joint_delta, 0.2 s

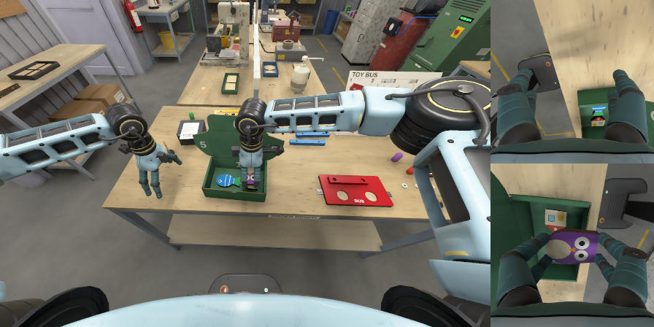R joints 103 18 -108 97 -79 75 75, 439 -14 996, 0 0 -100, -100 0 0, 66, tips 19 -40 131, 19 42 131, -19 42 131, -19 -40 131. L joints 96 66 -101 115 -91 84 35, 433 269 990, 0 0 -100, 97 -23 0, 112, tips 19 66 131, 19 -66 131, -19 -66 131, -19 66 131. Torso joints 750. Base. Head 0 52. Camera 130 4 1444, 62 0 -79, 0 -100 0

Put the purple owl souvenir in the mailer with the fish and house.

R501503500504500499501485t500514499i502479498m502478498r502520497 L501500500503500501503500t500500500i500500500m500500500r500500500 B509537478 E500500
